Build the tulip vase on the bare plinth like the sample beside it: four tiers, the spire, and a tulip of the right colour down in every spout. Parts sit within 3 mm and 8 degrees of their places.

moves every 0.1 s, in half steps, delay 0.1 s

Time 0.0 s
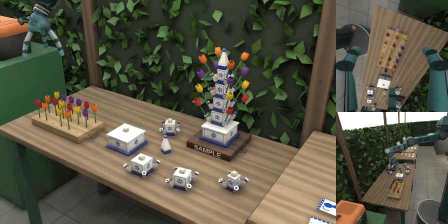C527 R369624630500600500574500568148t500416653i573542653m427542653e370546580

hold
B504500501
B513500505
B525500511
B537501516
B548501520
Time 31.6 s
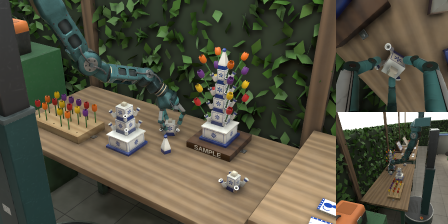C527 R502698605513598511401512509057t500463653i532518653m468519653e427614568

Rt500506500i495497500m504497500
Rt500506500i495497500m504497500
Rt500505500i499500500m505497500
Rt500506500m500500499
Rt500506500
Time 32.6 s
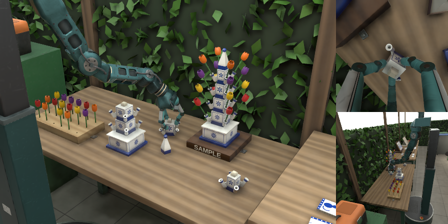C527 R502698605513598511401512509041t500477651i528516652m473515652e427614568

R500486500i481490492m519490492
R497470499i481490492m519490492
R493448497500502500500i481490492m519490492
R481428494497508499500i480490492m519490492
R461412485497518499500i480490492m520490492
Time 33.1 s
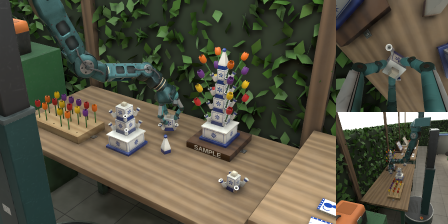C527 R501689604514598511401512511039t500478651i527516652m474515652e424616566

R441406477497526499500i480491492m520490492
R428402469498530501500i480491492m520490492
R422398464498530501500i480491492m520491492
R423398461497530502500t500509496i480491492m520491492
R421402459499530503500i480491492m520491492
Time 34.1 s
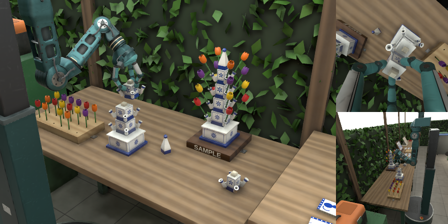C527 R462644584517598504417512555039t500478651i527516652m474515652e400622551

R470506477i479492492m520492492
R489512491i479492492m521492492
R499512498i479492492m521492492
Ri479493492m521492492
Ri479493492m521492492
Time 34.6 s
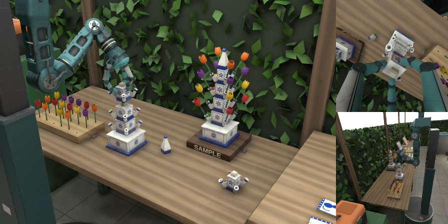C527 R457645580517598503419512558039t500478651i527516652m474515652e394621545

R500498500500502500500i479493492m521492492
Ri478493492m521492492
Rt500509497i478493492m521492492
Ri478493492m521492492
R500500500i478493492m521492492
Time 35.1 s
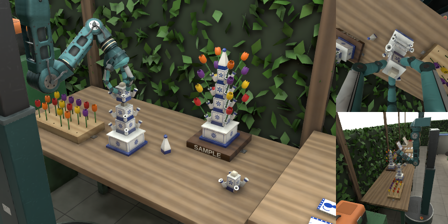C527 R457645580517598503420512558039t500478651i527516652m474515652e394621545

Ri478493491m521492491
R502502499501498502500i478493491m522492491
R501508497502496503500i478493491m522493491
R501516497503498505500i478493491m521493492
R502524499502498503500t500508496i478493491m521493492
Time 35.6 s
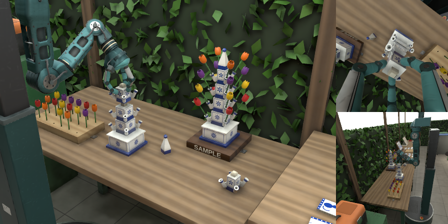C527 R457647580516599504418510557039t500478651i527516652m474515652e394621545

R502524499i478493491m521493491
R500520500i478493491m522493491
R500512500t500508497i478494491m521493492
Ri478494492m521494492
Ri479494492m521494492
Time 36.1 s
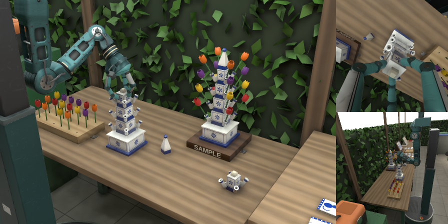C527 R457651580515599505418509557040t500477651i527516652m473515652e392621543

Ri479494492m521494492
Ri478494492m521494492
Ri478494492m521494492
Ri478494492m521494492
Ri478495492m521494492
Rt500507497i478495492m521494492
Rt500504499i489497497m511497497
Rt500501500i499500500m501500500
Rt500499500i501500500m499500500
R500502500t500498500i501501500m499501500
Rt500497500i501501500m499501500
Rt500497500i502501500m498501500
Rt500488501i508504500m492504500
Rt500488501
Rt500490500i504503500m495503500
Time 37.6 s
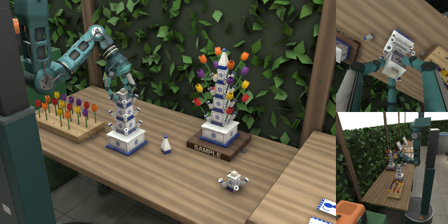C527 R457652580515599505418509557050t500472652i531518652m469518652e392621543

Rt500495500i499500500m499500500
R500494500m502499500
R500484500
R502470499
R503458498
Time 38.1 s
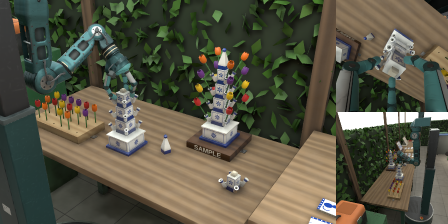C527 R457650580515599505418509557062t500461652i534520653m466520652e392621543

R517460489499502503500
R538476474499504503500
R561492454498504504500
R575500437498504504500
R581502420499506503500
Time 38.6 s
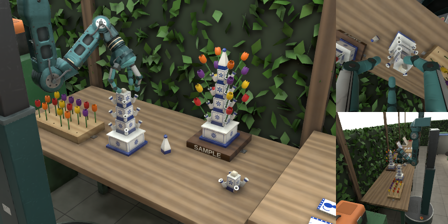C527 R465643574513599504419508558061t500461652i534520653m466519652e398622549

R581504409500506500500
R574502403501506497500
R566498397501506497500
R559494392499506496500
R553492389498506494500
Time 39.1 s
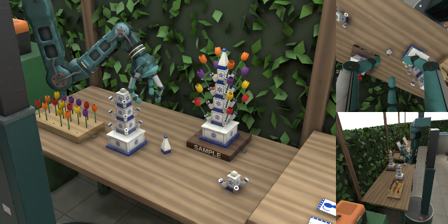C527 R485643550512599505422506562061t500461652i534520653m466519652e408621550

R543488389497506492500
R535486391496506491500
R528486403496504491500
R520486419497504492500
R511490442
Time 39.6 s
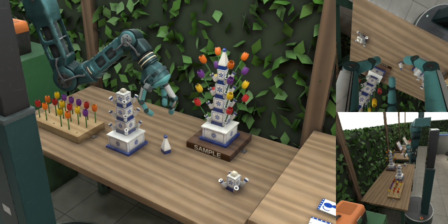C527 R496640522518598503426512566061t500461652i534520653m466519652e417619544

R509494463498502497500
R505496482
hold
R499498498499500498500
R500500500
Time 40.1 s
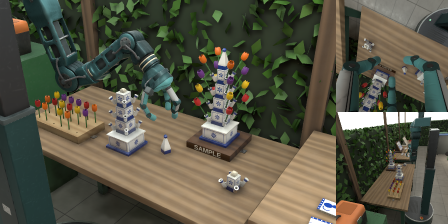C527 R498638512520598501427514567061t500461652i534520653m466519652e420618541

hold
B504500500
B517500500
B531500500
B537500501
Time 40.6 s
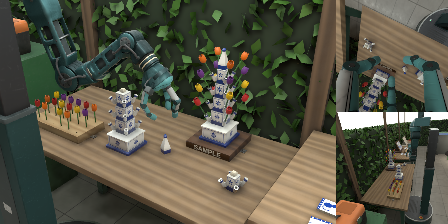C527 R499638513521598502427515567061t500461652i534520653m466519652e421618544

B532500502
B518500502
hold
hold
hold
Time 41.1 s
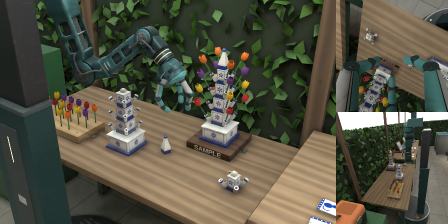C527 R509639527520598500427515566061t500461652i534520653m466519652e429618554

hold
hold
hold
hold
hold
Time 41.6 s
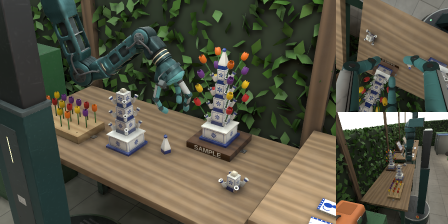C527 R508638525521598501427515567061t500461652i534520653m466519652e429618554

hold
R500504500
R502514503e500514500
R502526503e500528500
R500536500e502538499
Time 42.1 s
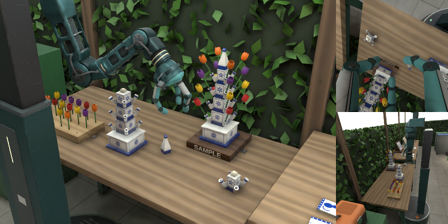C527 R507639524521598501427515567061t500461652i534520653m466519652e428619554

R499544498e498542501
R499552498e494544502
R500548500e496542501
R501544502e498542501
R500542500e500542500
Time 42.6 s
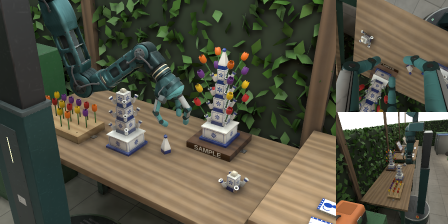C527 R507651524521598501427515567061t500461652i534520653m466519652e428630554

R498542501e500542500
R499542498e500542500
R500540500e500542500
R500540500e500542500
R501542502e500542500
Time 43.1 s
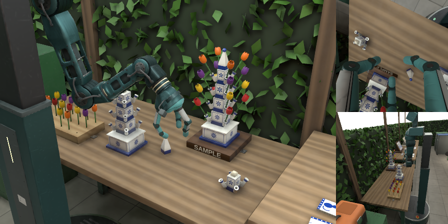C527 R507663524521598501427515567061t500461652i534520653m466519652e428642554

R500544500e500542500
R500540500e500542500
R500540500e500542500
R500538500e500542500
R498540501e500542500
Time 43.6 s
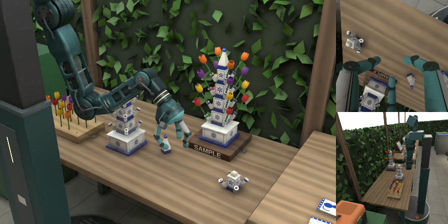C527 R507674524521598501427515567061t500461652i534520653m466519652e428653554

R500542500e500542500
R500544500e500542500
R500536500e502540499
R500528500e506540498
R500516500e506526498
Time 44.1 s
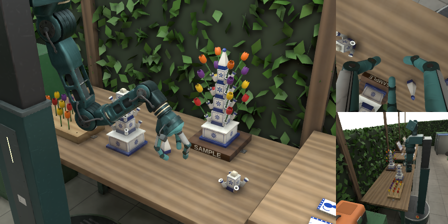C527 R507685524521598501427515567061t500461652i534520653m466519652e428664554

hold
hold
hold
hold
R512502497t500501500i498499500m501499500
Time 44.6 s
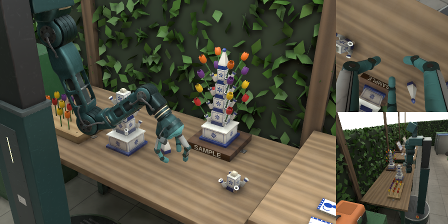C527 R507687524521598501427515567061t500461652i534520653m466519652e429667554

R528502491
R553504481t500505499i494496499m506496499
R577504472499500498500t500502500i498499500m502499500
R602500465t500502499i497498499m503498499
R617496459t500507498i491495497m509495497
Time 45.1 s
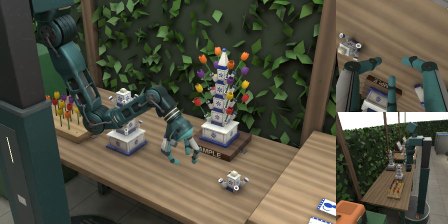C527 R518687521521598501427515567053t500465652i530517652m470517652e437664551

R623490457t500501500i498499500m502499500
R622486458t500505500i494496499m506497499
R605482465t500497502i505503502m495503502
R583482473t500498501
R555494482
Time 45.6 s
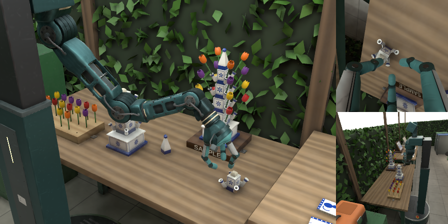C527 R548685510521598501427515567043t500469652i525514651m475515651e463647542

R532510490500500500500
R514516495
R506512498
R500510500
hold
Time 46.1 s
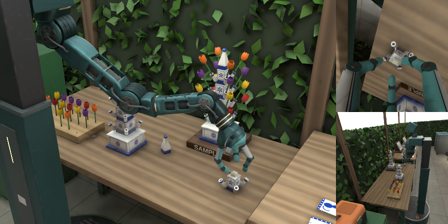C527 R557686507520598501427514567052t500466652i530517652m470517652e470639540

hold
hold
hold
R498506501
R496516501
R496530501
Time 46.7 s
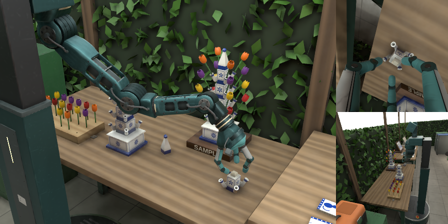C527 R557687507521598501427515567052t500466652i530517652m470517652e470639540

R497538499
R500538500
R500530500
R500520500
R500512500
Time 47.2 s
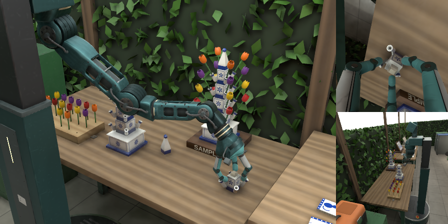C527 R556696507520598501427514567052t500466652i530517652m470517652e469640540

hold
hold
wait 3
Rt500505500i496497500m504498500
hold
Rt500505500i496497500m504498500
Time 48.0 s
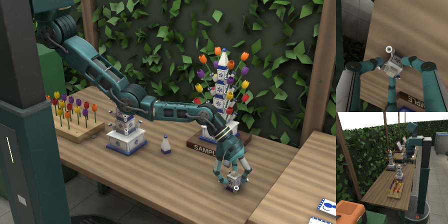C527 R556698507521598501427515567051t500467652i529517653m471517652e469640540

Rt500505500i496497500m504498500
Rt500505500i496497500m504498500
Rt500505500i495497500m504498500
Rt500505500i499500500m501500500
Rt500505500
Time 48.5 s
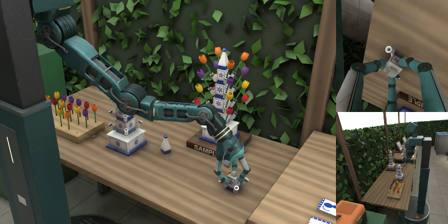C527 R556698507521598501427515567037t500475652i524514653m475514653e469640540

Rt500505500
Rt500502499i495497498m504498498
Rt500506497i488493495m512493495
Rt500510495i481490492m518490492
R500496500t500512494i480489490m519489491
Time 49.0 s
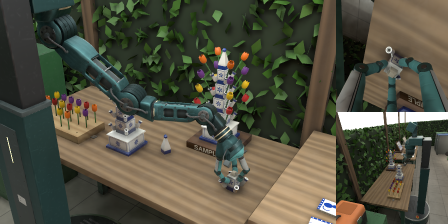C527 R556698507521598501427515567033t500480652i523513653m476514652e469640540

R500486500i481489491
R500480500
R498478501
R498482501i481490491m519490492
hold
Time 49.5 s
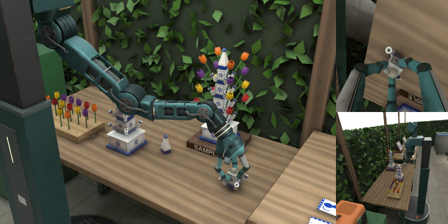C527 R556694507521598501427515567031t500482651i522513652m477513652e469640540

hold
hold
R500496500
R500490500t500510496i481490491m519490492e500492500
R500480500i480490491m519491492e500482500
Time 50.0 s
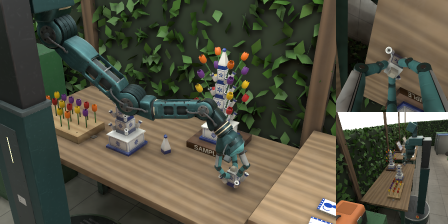C527 R556693507521598501427515567031t500482651i522513652m477513652e469640540

R500470500i480490491m519491492e500470500
R500462500i480491490m519491491e500464500
R500454500i480491490m519491491e500462500
R498452501i480491490m519491491e500462500
R500456500i480491490m519491491e498460501
